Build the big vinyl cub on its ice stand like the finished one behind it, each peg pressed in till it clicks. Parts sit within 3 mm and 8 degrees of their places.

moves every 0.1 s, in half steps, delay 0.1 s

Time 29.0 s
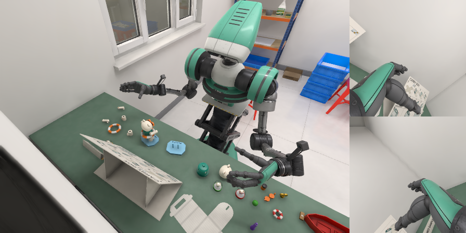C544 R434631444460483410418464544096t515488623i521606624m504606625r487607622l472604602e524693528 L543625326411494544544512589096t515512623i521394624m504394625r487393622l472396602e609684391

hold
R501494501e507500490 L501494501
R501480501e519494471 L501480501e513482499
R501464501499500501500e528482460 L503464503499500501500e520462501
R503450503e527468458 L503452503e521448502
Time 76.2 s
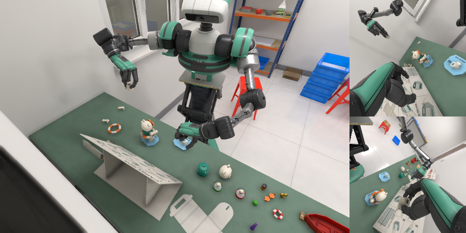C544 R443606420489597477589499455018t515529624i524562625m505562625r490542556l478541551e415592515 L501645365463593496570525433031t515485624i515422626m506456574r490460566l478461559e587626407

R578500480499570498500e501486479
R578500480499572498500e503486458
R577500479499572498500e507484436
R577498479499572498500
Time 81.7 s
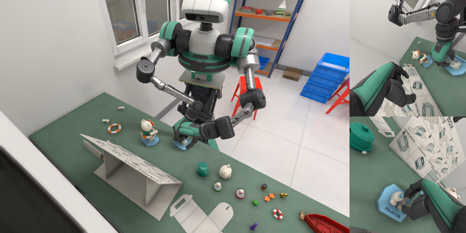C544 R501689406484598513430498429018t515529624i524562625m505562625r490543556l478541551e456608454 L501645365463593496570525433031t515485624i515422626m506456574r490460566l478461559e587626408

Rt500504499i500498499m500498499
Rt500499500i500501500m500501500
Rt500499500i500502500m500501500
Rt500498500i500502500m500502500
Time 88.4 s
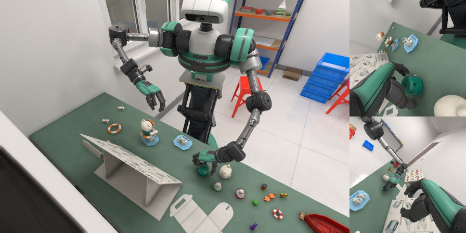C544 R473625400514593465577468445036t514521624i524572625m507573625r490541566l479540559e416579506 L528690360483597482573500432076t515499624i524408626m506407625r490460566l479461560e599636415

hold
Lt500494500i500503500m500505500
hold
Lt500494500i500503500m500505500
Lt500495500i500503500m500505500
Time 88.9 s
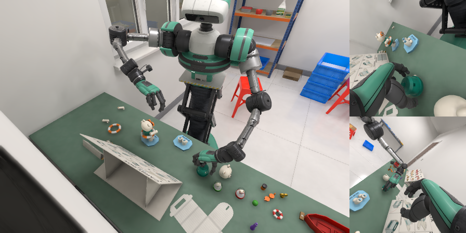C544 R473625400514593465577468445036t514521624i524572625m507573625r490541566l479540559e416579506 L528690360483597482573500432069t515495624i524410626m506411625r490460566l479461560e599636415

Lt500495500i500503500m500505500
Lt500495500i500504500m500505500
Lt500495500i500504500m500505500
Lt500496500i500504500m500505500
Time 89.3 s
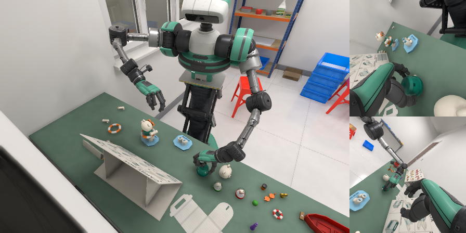C544 R473625400514593465577468445036t514521624i524572625m507573625r490541566l479540559e416579506 L528690360483597482573500432059t515489624i524414626m506417625r490460566l479461560e599636415

Lt500496500i500504500m500505500
Lt500496500i500504500m500505500
Li500505500m500502500
Lt500501500i500505500m500499500
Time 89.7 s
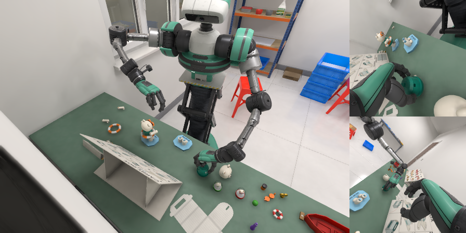C544 R473625400514593465577468445036t514521624i524572625m507573625r490541566l479540559e416579506 L528690360483597482573500432050t515485624i524419626m506422625r490460566l479461560e599636415

Li500506500
Li500506500
Lt500499500i500501500m500501500
Lt501483498i499507499m500508498r500500499l500500499
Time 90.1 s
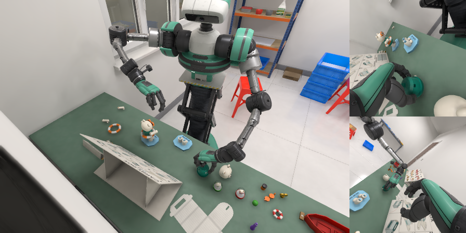C544 R473625400514593465577468445036t514521624i524572625m507573625r490541566l479540559e416579506 L528690360483597482573500432049t515487624i524424626m506421626r490460566l479461560e599636415

Lt502468493i498513497m500515496r500500497l501500497
Lt503460488i498520495m500519494
Lr500500497l501499497
Lt504460487i498522494m499521494r500500497l501500497
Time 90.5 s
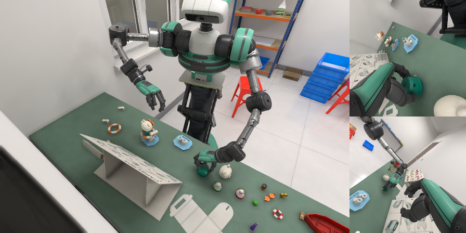C544 R473625400514593465577468445036t514521624i524572625m507573625r490541566l479540559e416579506 L528690360483597482573500432044t515483624i524425626m506423625r490460563l479461557e599636415

Li497522494
Lr500500497l500500498
hold
R498500501 L500498500m500520493r500499497l500500498
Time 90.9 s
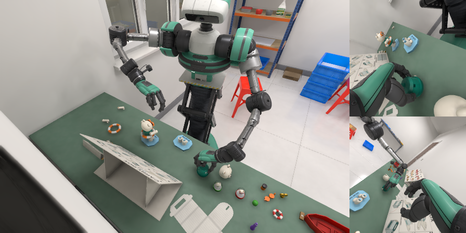C544 R473625400514593465577468445036t514521624i524572625m507573625r490541566l479540559e416579506 L528690360483597482573500432044t515483624i524426625m506424625r490460560l479461554e599636415

R488500506501500502500 L500486500
R472500515 L500472500501500497500t504460486l500499498
R444498526499500503500 L497452504502498495500r499499498
R428498535497500504500 L492440511506492490500e506480486
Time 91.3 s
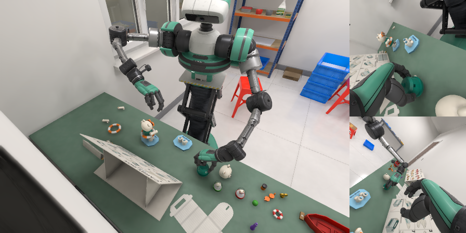C544 R471625401513593466577469445036t514521624i524572625m507573625r490541566l479540559e416580507 L528688359484597482573500432044t515483624i524426625m507424625r490459558l479460552e600635415

R436498533 L483444520511482478500
R459500521499500503500 L477460530517472467500r500498499l500499499
R480500510 L469476536516464460500
R490500503 L468484539512458458500
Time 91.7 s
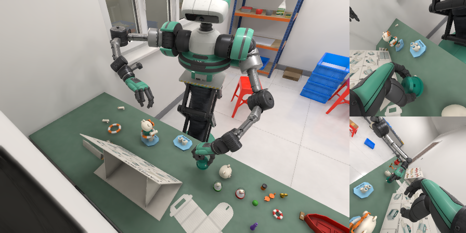C544 R459625407511593464578469445036t514521624i524573625m507573625r490541566l479540559e415583516 L526678363499599488580493440044t515483624i524425625m507424625r490458556l478459551e599631412

R496500500 L467486541507452456500
R498500501 L468486543503448458500
L468486543496446462500
L470486542492444466500
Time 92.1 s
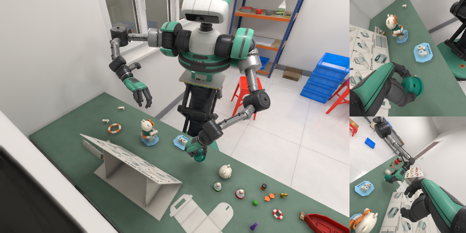C544 R457625407511593464578470445036t514521624i524573625m507573625r490541566l479540559e415583517 L521675372531595498590471466044t515483624i524425625m507424625r490457556l478458551e592630410

R500498500 L470486542485440470500
L472486541480438474500
L473486543477438481500
L475484544473436487500
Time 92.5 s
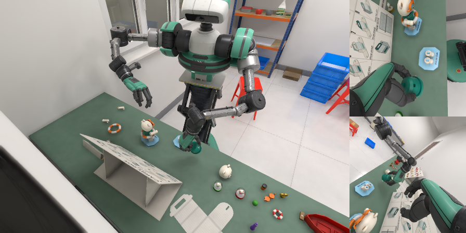C544 R457625407511593464578470445036t514521624i524573625m507573625r490541566l479540559e415583517 L516672380550586506586450507044t515483624i524425625m507424625r490457556l478458551e587631410

L475484544469436491500
L475484544467436497500
L476484546463438503500
L478484545462438508500
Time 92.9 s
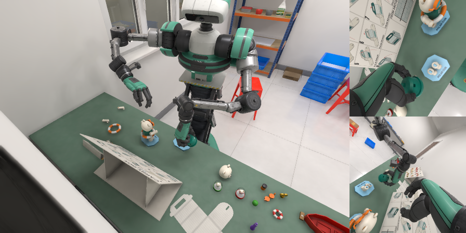C544 R457625407511593464578470445036t514521624i524573625m507573625r490541566l479540559e415583517 L511669389552585511570451552044t515483624i524425625m507424625r490457556l478458551e583633412

L478482545461440516500
L479484547459442521500
L481488546461446525500e484510513
L481496541464454525500t505460486m499520493e491470478
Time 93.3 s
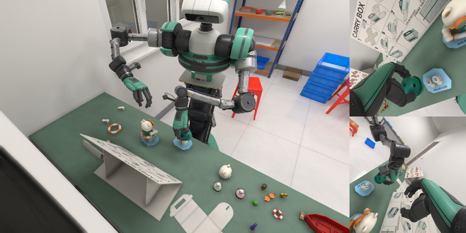C544 R457625407511593464578470445036t514521624i524573625m507573625r490541566l479540559e415583517 L506666398539592506543476587044t515483624i524425625m507424625r490457556l478458551e579638416

L488516529474468520500e499466471
L496536513486482512500e502488490
L498538505496492505500e504508507
L500524500
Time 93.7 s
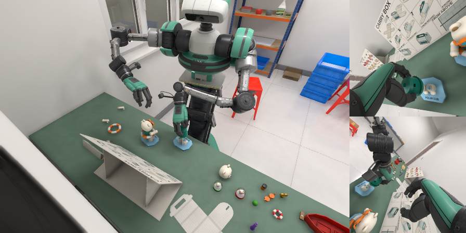C544 R457625407511593464578470445036t514521624i524573625m507573625r490541566l479540559e415583517 L502668404526596495523499597044t516483624i524425625m506424625r490457556l478458551e579634414

L501514502
hold
L500502500
hold
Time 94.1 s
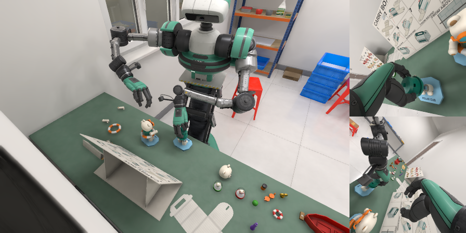C544 R457625407511593464578470445036t514521624i524573625m507573625r490541566l479540559e415583517 L502672404526596495522500598044t516483624i524425625m506424625r490457556l478458551e579635415

L500500500
hold
hold
L500502500
L501506502
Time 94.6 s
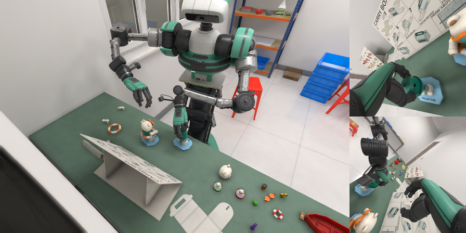C544 R457625407511593464578470445036t514521624i524573625m507573625r490541566l479540559e415583517 L502672404526596495522500598044t516483624i524425625m506424625r490457556l478458551e579635415

L502510504501502502500
L502510504
L502510504503504501500
L502510504t502460486
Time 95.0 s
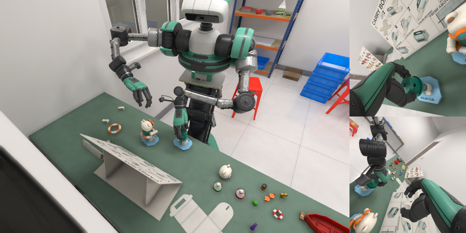C544 R457625407511593464578470445036t514521624i524573625m507573625r490541566l479540559e415583517 L503674404525597495523499597044t516483624i524425625m506424625r490457556l478458551e580636415

L502512504
L501512502
L500512500
L500512500
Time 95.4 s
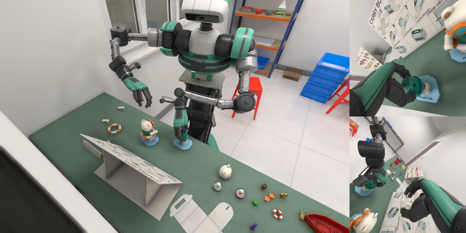C544 R457625407511593464578470445036t514521624i524573625m507573625r490541566l479540559e415583517 L503677405525597496524498597044t515483624i524425625m506424625r490457556l478458551e581637416

L501512502
L501512502
hold
hold
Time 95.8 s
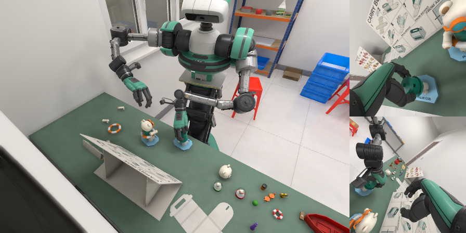C544 R457625407511593464578470445036t514521624i524573625m507573625r490541566l479540559e415583517 L503679405525597495524498597044t515483624i524426625m506424625r490457556l478458551e581637416

hold
L500508500
L500512500t505451479i497526492m499524491
L500516500t506449478i497527492m499525491
L502520499t507449477m500525490
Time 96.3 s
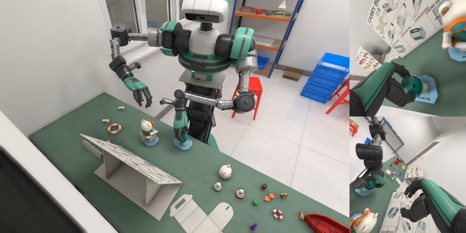C544 R457625407511593464578470445036t514521624i524573625m507573625r490541566l479540559e415583517 L503679405525597495524499597043t514483624i523426625m505424625r490457556l478458551e581637417

L502524499t507449477
L502526499
L503526501
hold
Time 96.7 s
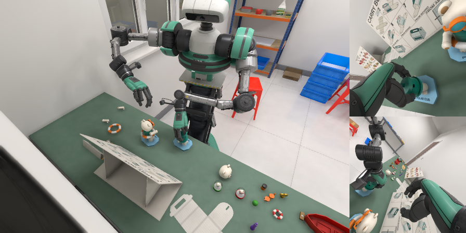C544 R457625408511593464578470445036t514521624i524573625m507573625r490541566l479540559e415583517 L502680405524597495523499597043t513483624i523426625m506424624r490457556l478458551e581638417

hold
L502514499t503472493i499514497m500514497
L504504498t501500500i500501500m500501500
L502504499t500501500i500499500m500499500
L503504501t500501500i500498500m500499500
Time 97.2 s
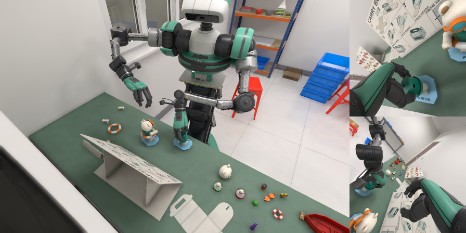C544 R457625407511593464578470445036t514521624i524573625m507573625r490541566l479540559e415583517 L503680405525597495524499597046t514485624i524425625m506424625r490457556l478458551e581638417

Lt499500500i500498500m500498500
Lt500501500i500497500m500498500
L498492501t501508500i500492500m500491500r500502504l500501503
L496482500t501506500i500491500m500490500r500501504
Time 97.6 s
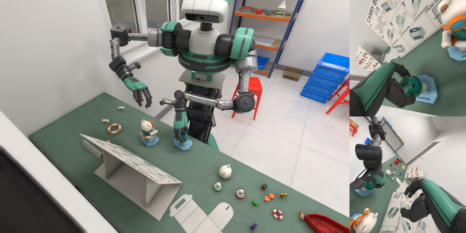C544 R457625407511593464578470445036t514521624i524573625m507573625r490541566l479540559e415583517 L503680405525597495524498597051t513487624i524422625m506421625r490457556l478458551e581638417

L489464501t501504500i500495500m501494500r500502507l501502506e487486488
L487454502t501499500m501500500l501501503
L490458503i500501500m500503500r500500504l500500502
L494472501r500500502l500500502
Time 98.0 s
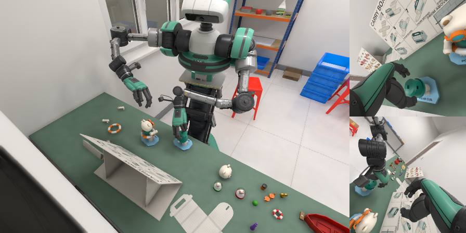C544 R457625407511593464578470445036t514521624i524573625m507573625r490541566l479540559e415583517 L501673405525597495524498597062t515491624i524415625m506414625r490459563l479460556e579636415

L496486502r500500502
hold
Lr500500502l500500502
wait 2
R489510505501502502500t501494500i500506500m500506500 L508484494499508503500r500501500l501500501
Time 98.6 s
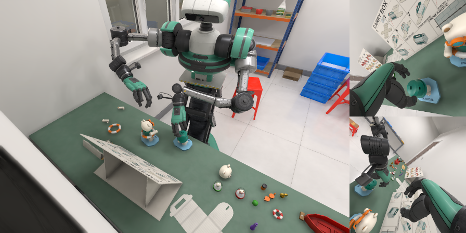C544 R457625407511593464578470445036t514521624i524573625m507573625r490541566l479540559e415583517 L500670405525597496524498597060t515491624i524416625m506416625r490459566l478461559e577635415

R473522514504506503500t501488500i500511500m500511500 L517468485496518506500
R449542528506510504500t500484500i500516500m500516500 L531452468493532513500
R430558538509512504500t500482500i500517500m500517500 L544450455490546516500
R417570545512514505500t500482500i500518500m500518500e501514542 L556464442488558520500
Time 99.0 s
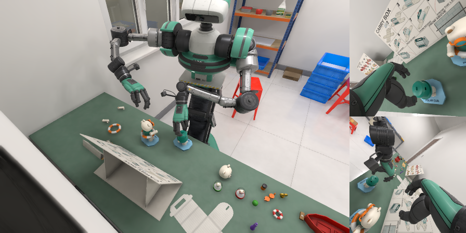C544 R452629410508594466576472442057t515511624i524583626m507583625r490541566l479540559e415584520 L503665402520598491535502594060t515491624i524416625m506416625r490460566l479461560e585633412

R413574545513516507500t500482499i500516499m500518500e503510537 L561484439489566522500
R411574546513516507500i500511499m500512500 L565496438488568524500
R409576546513516507500 L566502435488568524500
R409576546513516507500 L564512436488566524500
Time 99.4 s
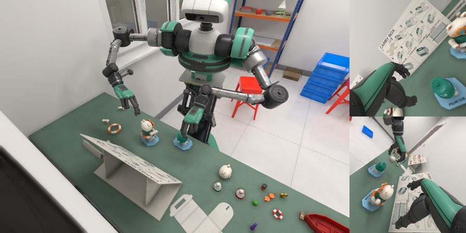C544 R434644419502596473570480432096t515489623i524605625m507605626r490541566l479540559e416587528 L513661390499598478570516570060t515491624i524416625m506416625r490460566l479461560e617623412

R408576545513516507500 L558520439489562523500
R408576545513516507500 L545522452492548520500
R408576545514516506500 L530518462494530514500
R411576546513516507500 L514512479497514508500
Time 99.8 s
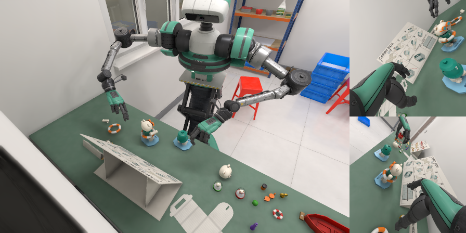C544 R416659428495598481563489423096t515488623i524604625m507606625r490541566l479540559e416590532 L524663378475594476588532534060t515491624i524416625m506416625r490460566l479461560e637609420

R416576543513516507500
R434578534510512506500
R455574523506508504500e495508473 L501502502500500500500
R480558510e496506475
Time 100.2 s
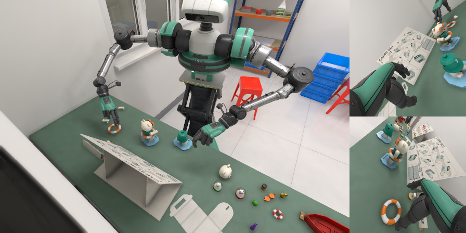C544 R399675437490599491555498416096t515488623i524604625m507606625r490541566l479540559e416592530 L525665376471593477589535528060t515491624i524416625m506416625r490460566l479461560e638607420

R492536502
R500518500501500502500
L500498500
R503500501
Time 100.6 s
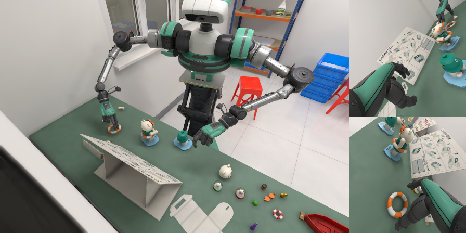C544 R396684438489599492554499416096t515488623i524604625m507606625r490541566l479540559e415594526 L526665376471593477589535528060t515491624i524416625m506416625r490460566l479461560e638608421

hold
R500500500
hold
hold
R499504498
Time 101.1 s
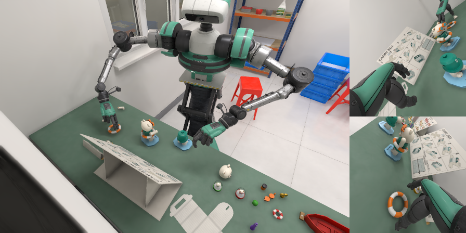C544 R396684438489599492554500416096t515488623i524604625m507606625r490541566l479540559e415594526 L526665376471593477589535528060t515491624i524416625m506416625r490460566l479461560e638608420

R497512495500498500500
R495522491500496500500
R494532492498496501500
R497538495498496501500
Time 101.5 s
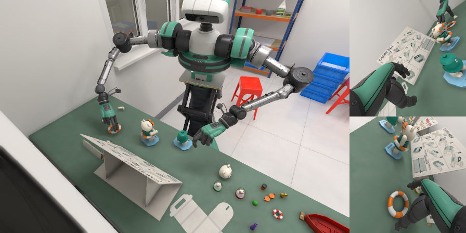C544 R396687437489599492555499417096t515488623i524604625m507606625r490541566l479540559e415595524 L526665376471593477589535528060t515491624i524416625m506416625r490460566l479461560e638608420

R500538500
R500528500
R498518501
hold
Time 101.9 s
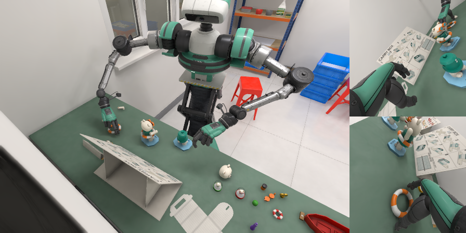C544 R395694437489599491556499417096t515488623i524604625m507606625r490541566l479540559e415598520 L526665376471593477589535528060t515491624i524416625m506416625r490460566l479461560e638608420

hold
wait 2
Rt500507502i500497501m500497500
Rt500509502i500495501m500495500
Rt500508501i500495500
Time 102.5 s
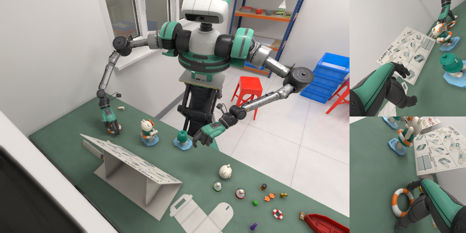C544 R395694437489599491556499417096t515491624i524603625m507605625r490541566l479540559e415598520 L526665376471593477589535528060t515491624i524416625m506416625r490460566l479461560e638608420

Rt500505500i500498500m500495500
Rt500503500i500502499m500495500
Rt500504500i500504498m500495500
Rt500504500i500509498m500495500
